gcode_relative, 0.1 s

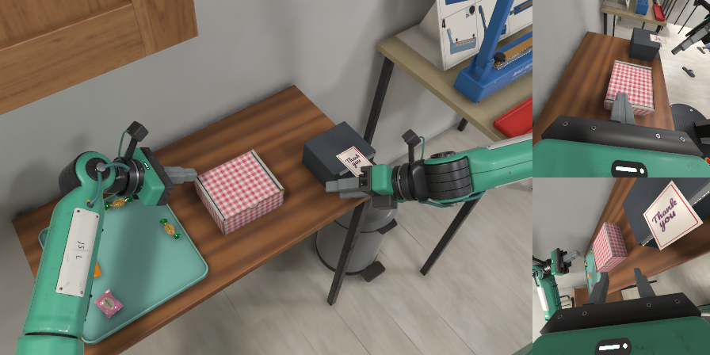R 544 -147 905, 66 51 -55, -14 -64 -76, 46. L 730 86 925, -1 -82 -58, -100 1 0, 0. Base. Camera 206 261 1651, 48 -33 -81, -56 -83 0

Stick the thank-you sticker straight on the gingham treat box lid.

T1 G91 G1 X-0.6 Y-9.9 Z0.9 A2.5 B1.8 C-2.9 S46.5
T2 G91 G1 X0.0 Y0.0 Z0.0 A0.0 B0.0 C0.0 S0.5
